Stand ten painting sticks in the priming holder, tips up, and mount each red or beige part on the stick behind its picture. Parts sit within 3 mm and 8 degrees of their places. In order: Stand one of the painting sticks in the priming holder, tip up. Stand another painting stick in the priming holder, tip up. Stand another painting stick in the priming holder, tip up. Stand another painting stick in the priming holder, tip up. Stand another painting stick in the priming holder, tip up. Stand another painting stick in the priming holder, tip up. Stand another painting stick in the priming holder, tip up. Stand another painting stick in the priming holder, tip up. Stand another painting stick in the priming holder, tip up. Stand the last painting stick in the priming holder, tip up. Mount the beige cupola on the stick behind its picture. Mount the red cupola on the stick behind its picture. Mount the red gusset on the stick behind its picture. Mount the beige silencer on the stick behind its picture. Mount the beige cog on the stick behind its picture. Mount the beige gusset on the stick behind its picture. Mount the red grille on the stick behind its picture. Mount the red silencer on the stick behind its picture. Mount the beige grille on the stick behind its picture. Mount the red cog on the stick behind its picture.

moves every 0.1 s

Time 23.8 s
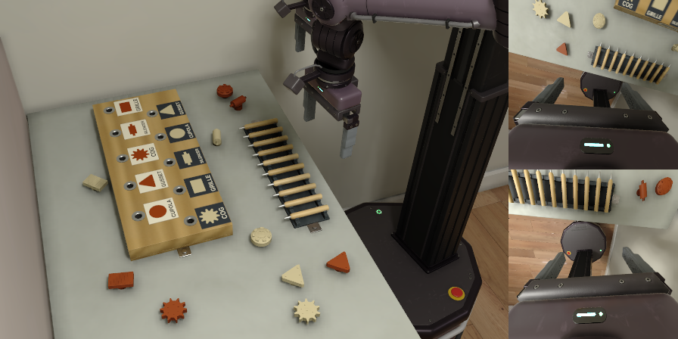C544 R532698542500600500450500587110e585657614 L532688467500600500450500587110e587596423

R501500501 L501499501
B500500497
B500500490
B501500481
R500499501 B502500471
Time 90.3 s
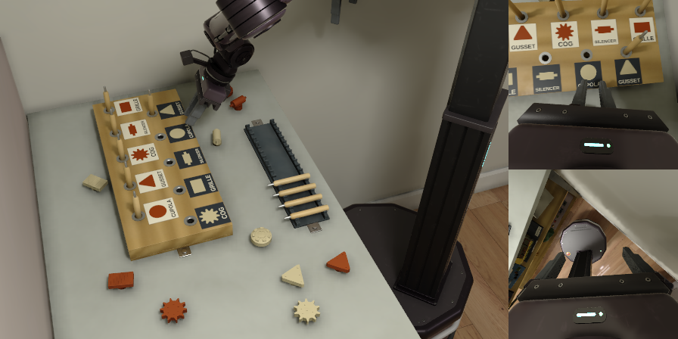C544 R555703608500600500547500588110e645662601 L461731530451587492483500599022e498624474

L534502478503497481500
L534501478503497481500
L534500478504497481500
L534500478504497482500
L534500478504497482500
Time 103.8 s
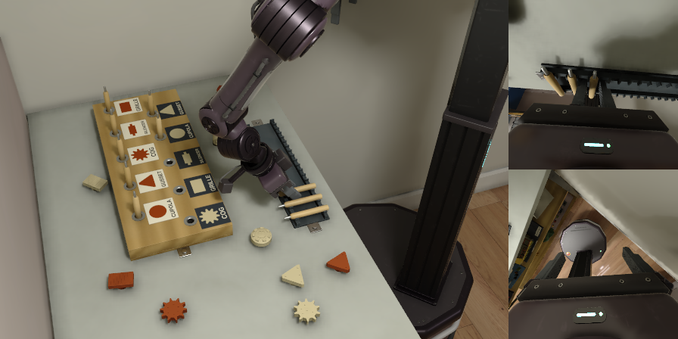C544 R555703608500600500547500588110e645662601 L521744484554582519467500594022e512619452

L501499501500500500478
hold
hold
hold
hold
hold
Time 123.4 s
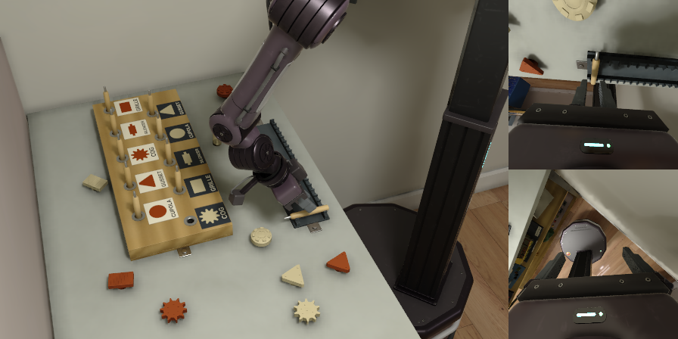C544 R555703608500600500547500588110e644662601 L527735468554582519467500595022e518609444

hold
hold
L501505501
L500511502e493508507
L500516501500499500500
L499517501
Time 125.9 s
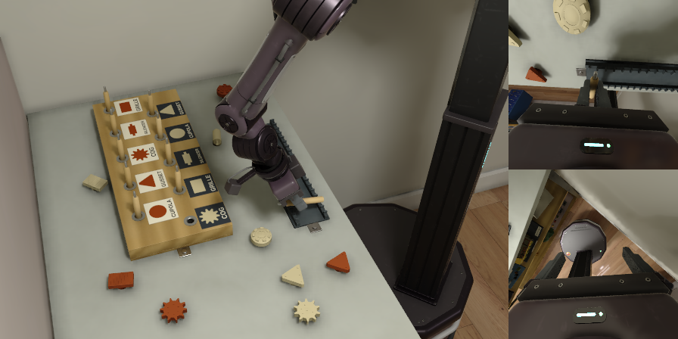C544 R555703608500600500547500588110e644662601 L522734467541591512472500596011e520602441

L478488496496505518500
L476490496496505518500
L476491496496505518500
L476491496496506518500
L475492496497506519500
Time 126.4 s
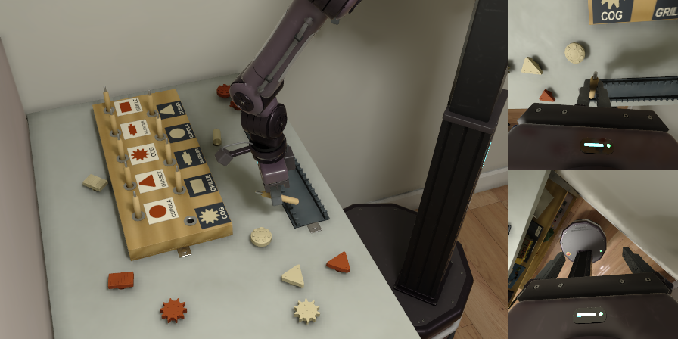C544 R555703608500600500547500588110e644662601 L508728464509600501482500598011e526592438

L475492496497505519500
L475492496497505518500
L474493496498505518500
L474494496499505519500
L475494497499506519500
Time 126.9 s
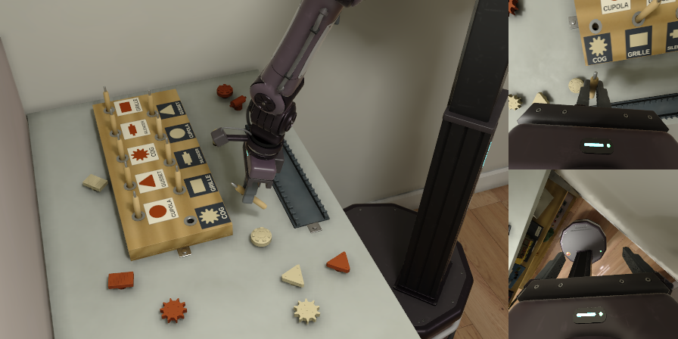C544 R555703608500600500547500588110e644662601 L493725462474597498491500600011e529588437

L474494497499506519500
L474494497499505519500
L474494498500505519500
L475494498500505519500
L474494497500505519500
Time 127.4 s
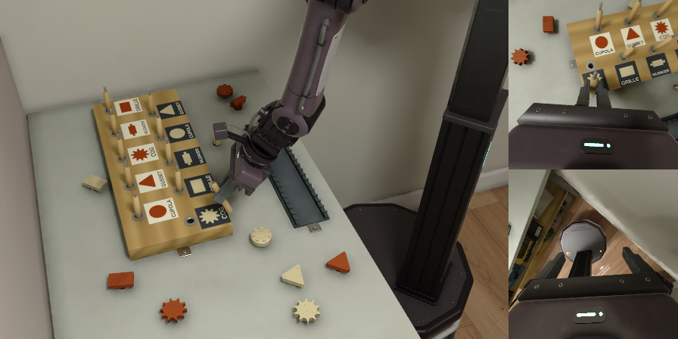C544 R555703608500600500547500588110e644662601 L479722460442582501502500600011e527592437

L474496498501506519500
L475497499502506518500
L478499499502505517500
L483502499501503513500
L489505499501502508500
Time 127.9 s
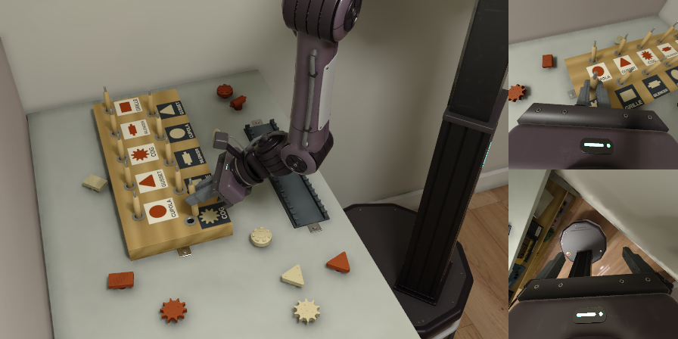C544 R555703608500600500547500588110e644662601 L466722459421560509511500599011e522606441

L494505500
L499504501500500502500
L501502501
hold
hold
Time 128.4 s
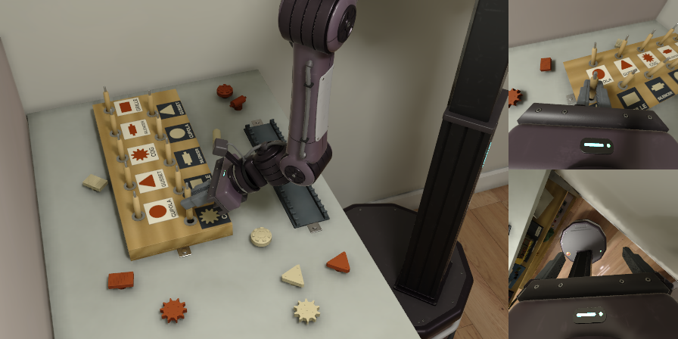C544 R555703608500600500547500588110e644662601 L464724459419557510512500599011e521610442

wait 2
L501501500500500499500
L501505500
L501509500
L502511501
L501513500
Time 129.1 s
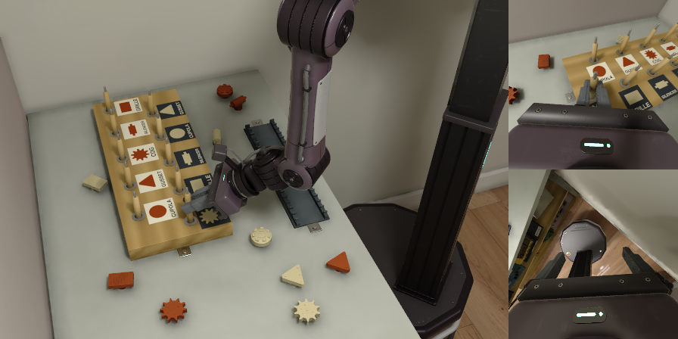C544 R555703608500600500547500588110e644662601 L464728459419558510512500599011e521613443

L501514500
L502511500
L502508500
hold
hold
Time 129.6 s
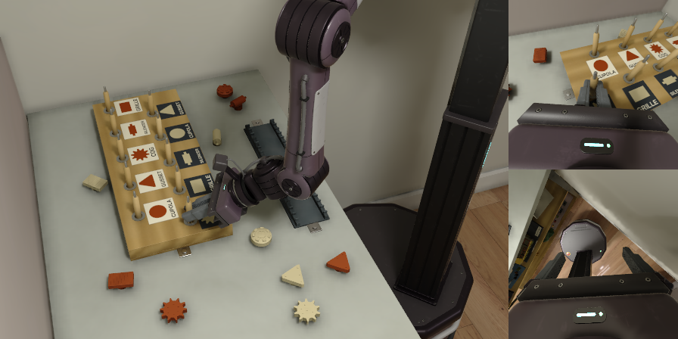C544 R555703608500600500547500588110e644662601 L464734459419558510512500599011e521619445

hold
L501500501500500500511
hold
hold
hold
L502498500
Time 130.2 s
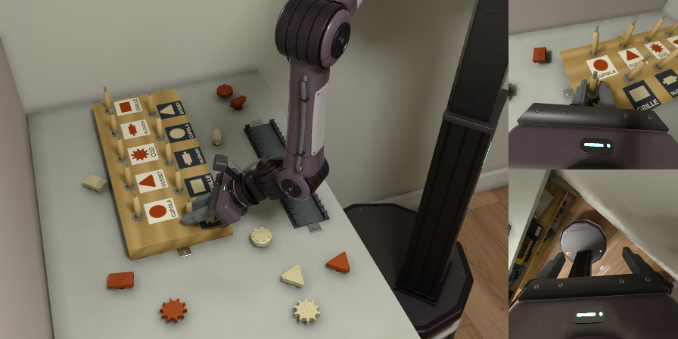C544 R555703608500600500547500588110e644662601 L464734459419558510512500599022e520619446

L509493499
L517490498500500498500
L523491496499499493500
L526495496498499487540
L527497496498499483540
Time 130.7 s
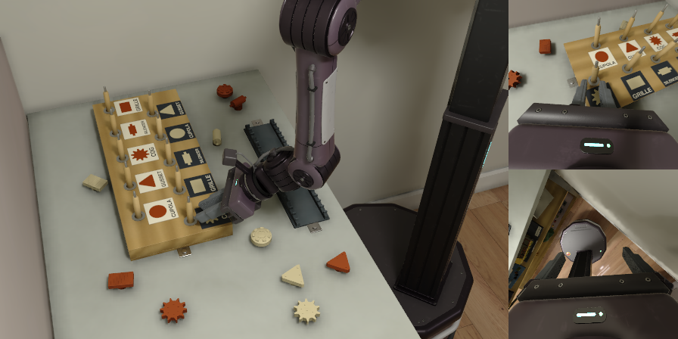C544 R555703608500600500547500588110e644662601 L473731457426566508511500599022e522610442

L529498495498499482540
L530499495498500481540
L531500495498500481540
L531500495498499481533
L531500495499499481500
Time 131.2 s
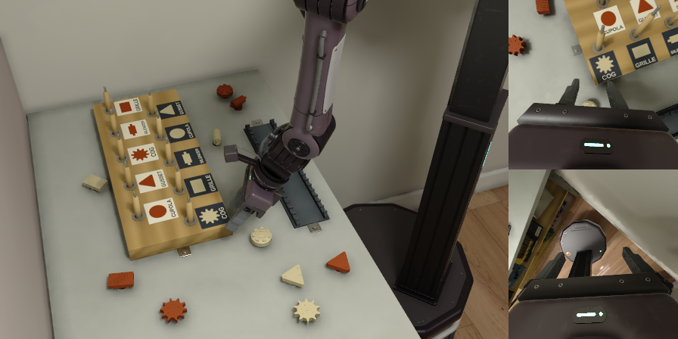C544 R555703608500600500547500588110e644662601 L489731454453588504509500600059e525595438

L530501495499499482500
L528503495498499483500
L522504495498499487500
L515505497499500492500
L509506499500500496500
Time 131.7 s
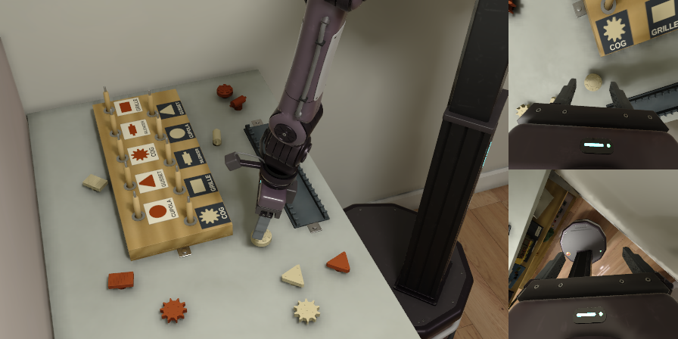C544 R555703608500600500547500588110e644662601 L501733452478598502508500600064e527591437

L504505500
L501502500
hold
hold
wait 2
L501506501
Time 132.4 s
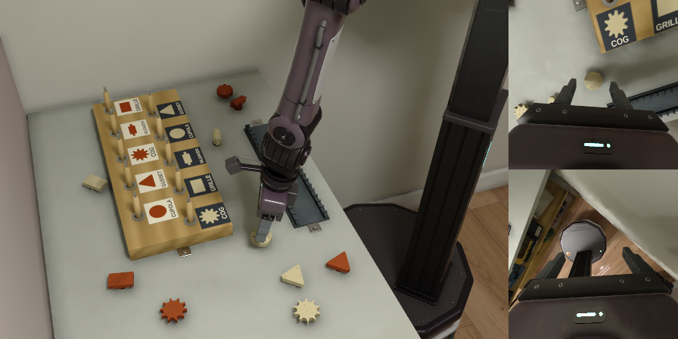C544 R555703608500600500547500588110e644662601 L502735452479598502508500600064e526592438

L501514501
L501520501
L500521501
L501516501
L501510501
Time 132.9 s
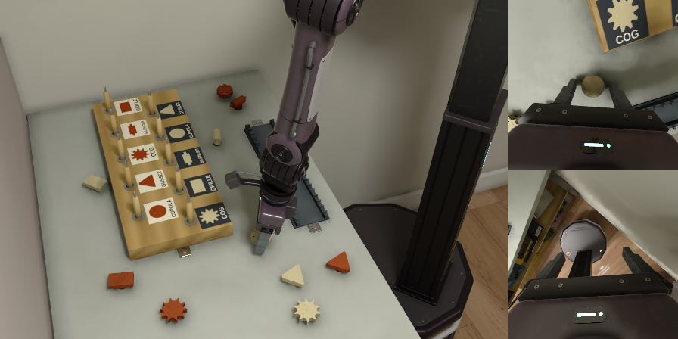C544 R555703608500600500547500588110e644662601 L502745452479598502508500600064e523601439

hold
L502500500
L501499500499500500460
L501499500500500500460
L501499501500500500460
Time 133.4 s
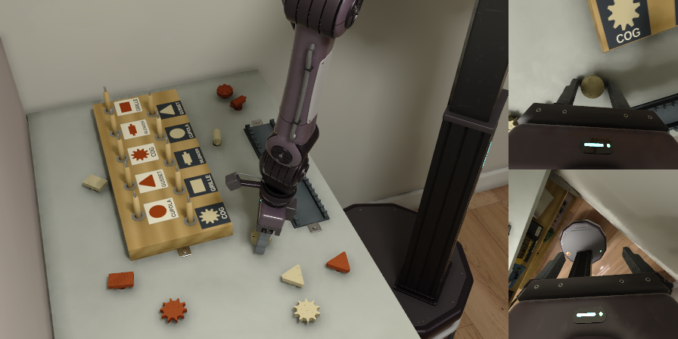C544 R555703608500600500547500588110e644662601 L502745452479598502508500600050e523602440

L501499499500500500460
L501499501500500500460
L501499500500500500490
L501499500500500500490
L501499500500500500490
hold
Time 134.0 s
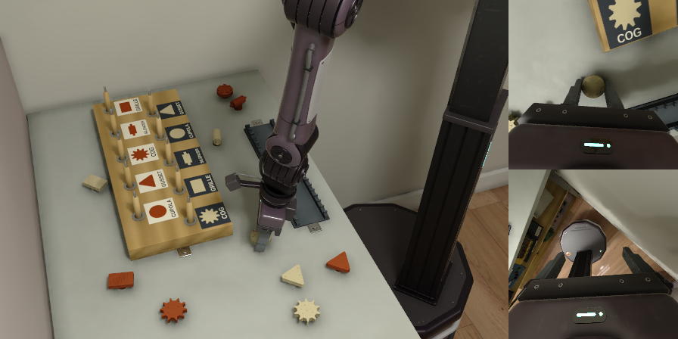C544 R555703608500600500547500588110e644662601 L502745452480598502508500600041e523602440

hold
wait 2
L499491503
L495483508
L486479519
L478479530
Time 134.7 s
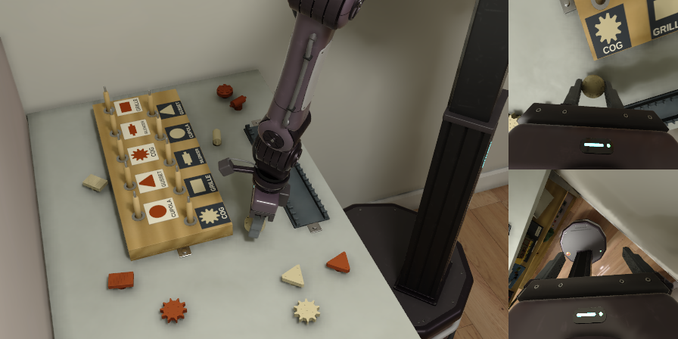C544 R555703608500600500547500588110e644662601 L497738458480598502508500600041e524598439

L472479536
L470481539
L469483539
L469484540
L470484539
